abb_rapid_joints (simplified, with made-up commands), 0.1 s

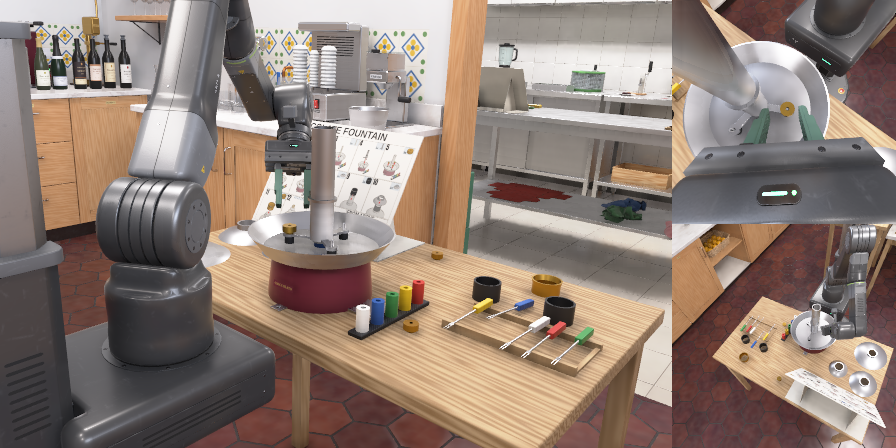R joints -31 38 88 -9 93 -11, 415 98 930, -46 -45 -77, -70 72 0, 41. Torso joints 399. Base. Camera -366 -697 1219, 72 63 -29, 67 -75 3
MoveAbsJ [-30.8,38.2,88.2,-8.7,92.6,-10.8], v10, fine, tool0;
g_MoveTo 41.2;
Set_torso [399.2];
Set_base [0.0,0.0,0.0];

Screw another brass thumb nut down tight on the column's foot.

MoveAbsJ [-28.4,39.5,82.9,-4.6,96.6,-5.8], v300, fine, tool0;
